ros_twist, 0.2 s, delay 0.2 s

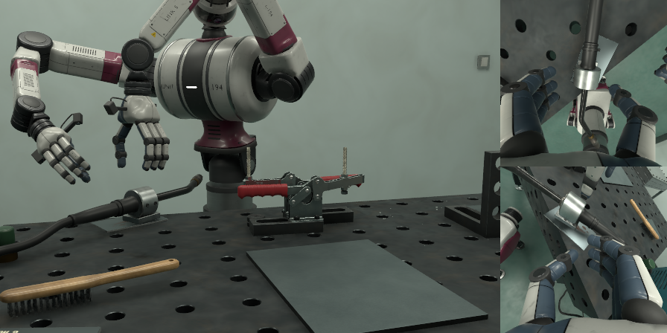R 532 -73 104, 6 83 -56, 81 29 51, 14, tips 0 -17 145, 23 15 147, 0 15 147, -23 15 147. L 497 75 140, 12 4 -99, -4 -100 -5, 82, tips 0 50 145, 23 -49 146, 0 -49 146, -23 -49 146. Camera 1428 969 354, -83 -53 -18, -54 84 -1

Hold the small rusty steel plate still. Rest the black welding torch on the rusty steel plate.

right_twist: {linear: {x: 0.000, y: 0.000, z: 0.000}, angular: {x: 0.00, y: 0.00, z: 0.00}}
right_gripper: {position: 0.014}
right_thumb: {thumb_x: 0.000, thumb_y: 0.000, thumb_z: 0.000}
right_index: {index_x: 0.000, index_y: 0.000, index_z: 0.000}
right_middle: {middle_x: 0.000, middle_y: 0.000, middle_z: 0.000}
right_ring: {ring_x: 0.000, ring_y: 0.000, ring_z: 0.000}
left_twist: {linear: {x: 0.000, y: 0.001, z: 0.003}, angular: {x: 0.00, y: 0.00, z: 0.00}}
left_gripper: {position: 0.082}
left_thumb: {thumb_x: 0.000, thumb_y: 0.000, thumb_z: 0.000}
left_index: {index_x: 0.000, index_y: 0.000, index_z: 0.000}
left_middle: {middle_x: 0.000, middle_y: 0.000, middle_z: 0.000}
left_ring: {ring_x: 0.000, ring_y: 0.000, ring_z: 0.000}
